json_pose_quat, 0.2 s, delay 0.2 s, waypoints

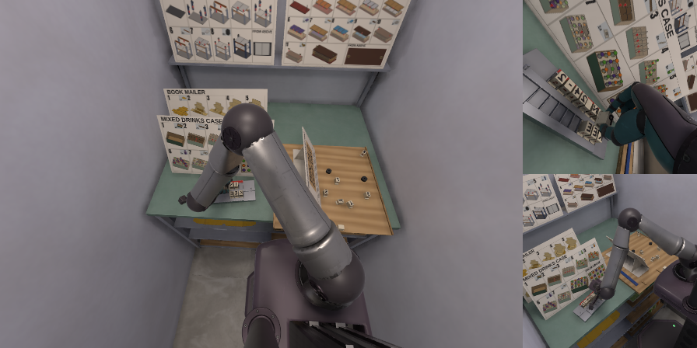R 409 333 100, 19 -34 -92, 98 13 15, 9, tips 15 30 124, 16 63 126, 7 45 62, -10 43 55, -22 42 50. Base. Head 3 57. Camera 11 160 842, 54 2 -84, 5 -100 0
{"arm": {"position": [0.409, 0.333, 0.100], "rotation": [0.186, 0.655, 0.729, -0.065], "gripper": 0.009, "thumb": [0.015, 0.030, 0.124], "index": [0.016, 0.063, 0.126], "middle": [0.007, 0.045, 0.062], "ring": [-0.010, 0.043, 0.055], "little": [-0.022, 0.042, 0.050]}, "base": [0.000, 0.000, 0.000], "head": [0.048, 1.001]}

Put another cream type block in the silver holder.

{"arm": {"position": [0.406, 0.344, 0.081], "rotation": [0.183, 0.661, 0.725, -0.065], "gripper": 0.000, "thumb": [0.017, 0.046, 0.119], "index": [0.018, 0.045, 0.120], "ring": [-0.010, 0.044, 0.055]}}
